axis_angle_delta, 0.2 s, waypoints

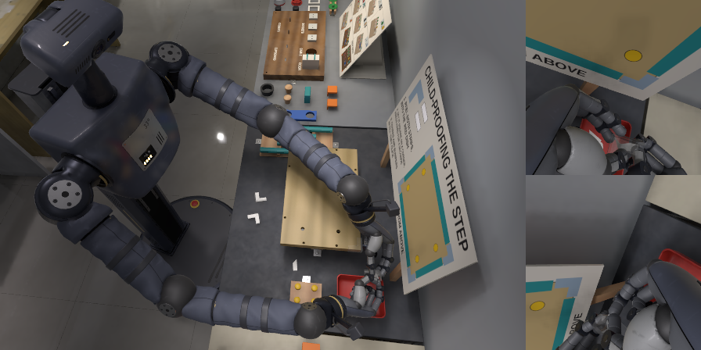R 766 -69 172, 24 97 -4, 64 -19 -74, 0, tips 18 40 106, 19 52 108, 7 43 66, -10 40 59, -21 39 53. L 758 -53 173, 17 -82 -54, -66 -50 56, 12, tips 15 -34 124, 24 -60 125, 6 -61 125, -11 -43 56, -22 -42 51. Base. Camera 646 -363 1035, -26 47 -85, 92 38 -7

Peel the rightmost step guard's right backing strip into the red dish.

right position: 0.1 -0.9 -0.3; thumb: 0.2 1.0 -0.6; index: 0.2 -1.0 -0.7; middle: 0.0 0.0 -0.2; ring: 0.0 0.1 -0.2; little: 0.0 0.1 -0.1
left position: 0.0 0.0 0.0; gripper: 0.0; thumb: 0.2 -1.1 -0.3; index: -0.2 0.9 -0.3; middle: 0.0 0.4 -0.2; ring: 0.1 0.1 0.0; little: 0.0 0.0 0.0
base: 0.0 0.0 0.0
